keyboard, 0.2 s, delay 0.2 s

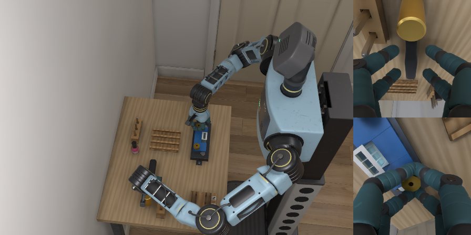R 97 1554 1022, 0 100 0, -80 0 60, 0, tips 19 0 128, 19 5 132, -19 6 131, -19 0 128. L -108 1533 737, 4 94 35, -100 1 9, 32, tips 19 24 131, 19 -24 131, -19 -24 131, -19 24 131. Base. Camera 1606, 0 82 57, 100 0 0

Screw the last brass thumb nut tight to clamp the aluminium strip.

R> s1 e24
